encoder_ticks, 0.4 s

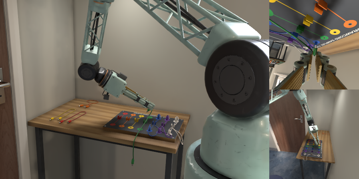R joints 38 59 99 -56 69 157, 415 -627 892, -74 -41 -53, 49 -87 -1, 9. Torso joints 162. Base. Camera 85 531 1284, 32 -91 -25, -94 -34 3
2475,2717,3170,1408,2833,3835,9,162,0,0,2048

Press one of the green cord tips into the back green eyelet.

2483,2751,3138,1369,2854,3847,5,162,0,0,2048
